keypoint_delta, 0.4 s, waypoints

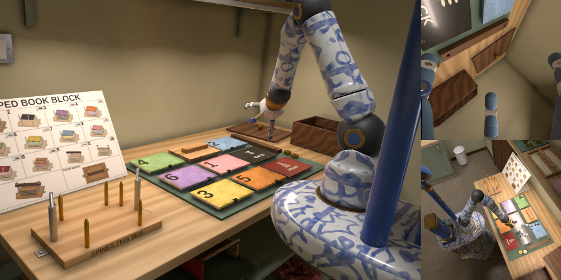R 250 326 1379, 4 51 86, -17 -85 51, 112, tips 0 -87 146, 78 45 143, -13 8 147. Base. Camera 508, 2 31 95, 100 -8 0

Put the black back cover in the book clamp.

R490507544527532389508614469t500501500i500500500m500500500
